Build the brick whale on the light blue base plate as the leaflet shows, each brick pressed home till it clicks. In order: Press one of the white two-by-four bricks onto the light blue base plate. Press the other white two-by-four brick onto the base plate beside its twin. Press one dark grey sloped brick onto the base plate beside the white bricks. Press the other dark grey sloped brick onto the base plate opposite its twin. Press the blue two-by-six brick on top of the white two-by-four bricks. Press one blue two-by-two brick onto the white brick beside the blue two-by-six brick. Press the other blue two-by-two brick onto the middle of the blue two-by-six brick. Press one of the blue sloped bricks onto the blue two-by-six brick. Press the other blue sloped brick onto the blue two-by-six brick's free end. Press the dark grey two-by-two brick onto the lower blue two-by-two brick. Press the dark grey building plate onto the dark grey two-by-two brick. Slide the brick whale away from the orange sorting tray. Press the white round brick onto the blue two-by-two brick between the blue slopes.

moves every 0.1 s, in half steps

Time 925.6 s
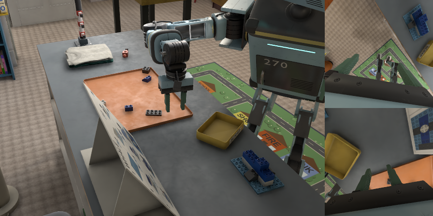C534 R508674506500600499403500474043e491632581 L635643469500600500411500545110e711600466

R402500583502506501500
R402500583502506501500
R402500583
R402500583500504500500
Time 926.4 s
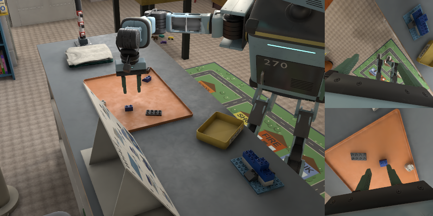C534 R467677541501600500402500481043e491631614 L635643469501600500411500545110e711600466

R476556520502502501500
R491544506
R497526501
R500510500
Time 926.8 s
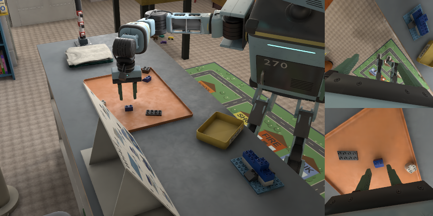C534 R464687543500600500402500482043e491632616 L635643469501600500411500545110e711600466

hold
hold
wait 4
R499510497
R499522497e500496500
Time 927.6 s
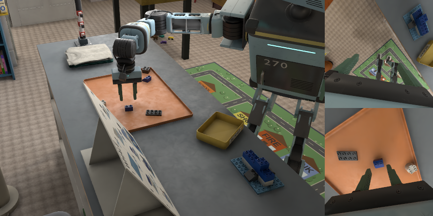C534 R464688543500600500402500482043e491632616 L635643469501600500411500545110e711600466

R501534496
R501536496
R501534498
R498526499
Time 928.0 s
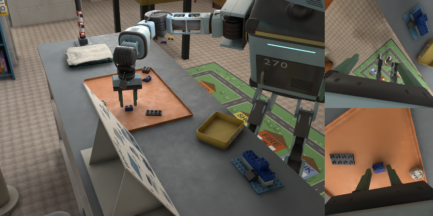C534 R464695543500600500402500482043e491633615 L635643469501600500411500545110e711600466

R500516500
R501508498
hold
R500500500
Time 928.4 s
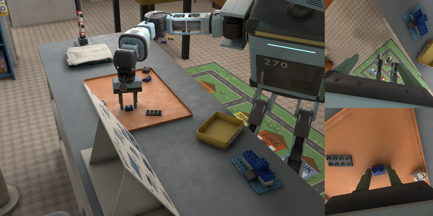C534 R464697543500600500402500482043e491633614 L635643469501600500411500545110e711600466

R500500500500500500460
R500500500500500500460
R500500500500500500460
hold
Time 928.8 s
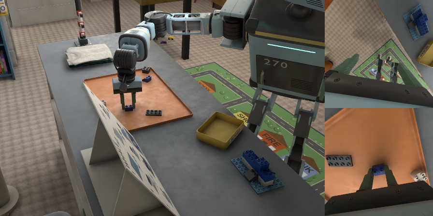C534 R464697543500600500402500482030e491633614 L635643469501600500411500545110e711600466

hold
hold
R500488500
R500472500
R505448496
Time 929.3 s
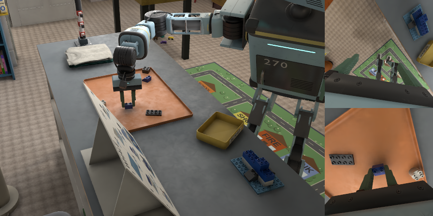C534 R464693543500600500402500482030e491633615 L635643469501600500411500545110e711600466

R514428490500498500500
R529418479
R544420467500496500500
R565442450
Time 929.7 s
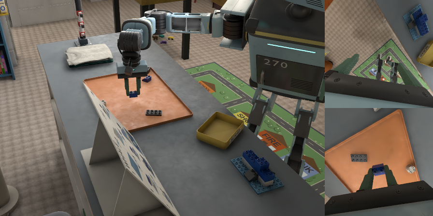C534 R472676537500600500402499480030e490631612 L635643469501600500411500545110e711600466

R583468435501496498500e492496444
R592486425501496498500e493498432
R596496423500496500500
R596502423500494500500
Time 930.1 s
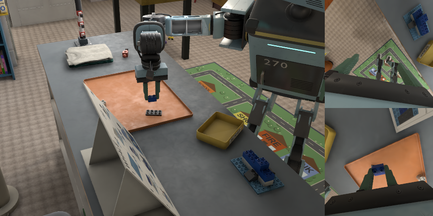C534 R492674521500600500403500477030e489631599 L635643469501600500411500545110e711600466

R595500424498494499500
R595500424498496499500
R597500426500496500500e514498408
R598500424500494500500
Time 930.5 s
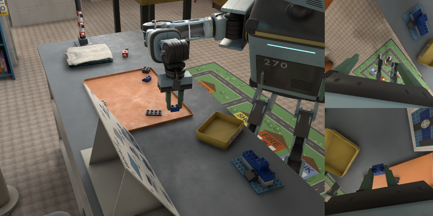C534 R512674505500600500404500473030e491632581 L635643469501600500411501545110e711600466

R595498424500494500500
R595500424498494499500
R595500424498494499500
R595500424
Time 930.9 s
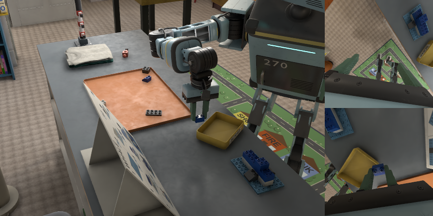C534 R533674489500600500405500469030e498633560 L635643469501600500411500545110e711600466

R595500424500496500500e558494409
R595500424500496500500e565492411
R596500423500496500500e573494414
R597502426498496499500e578494418
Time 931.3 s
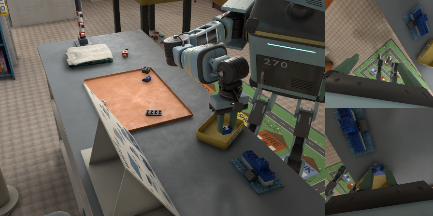C534 R553674472500600501406500467030e513632540 L635643469501600500411501545110e711600466

R594502426498496499500e582490425
R588510432500496500500
R574520441
R549532461498498499500
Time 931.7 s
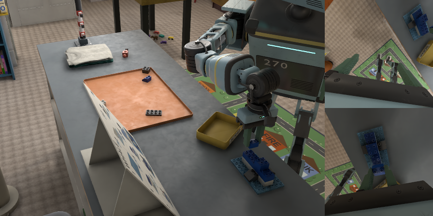C534 R571677459500600501407500464030e531631525 L635643469501600500411500545110e711600466

R524540480
R506536495
R501528498
R500516500
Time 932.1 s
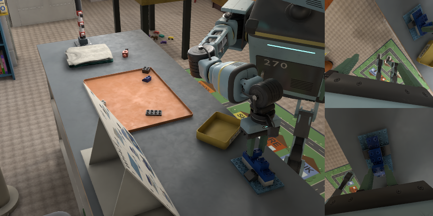C534 R572684457500600500407501464030e534635524 L635643469501600500411500545110e711600466

hold
hold
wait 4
R503502492
R505506486
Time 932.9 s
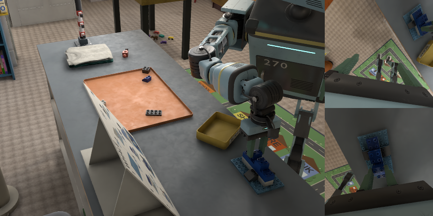C534 R573684456501600500407501464030e534635524 L635643469501600500411500545110e711600466

R503506488
R502506494
R499506497
R500508500
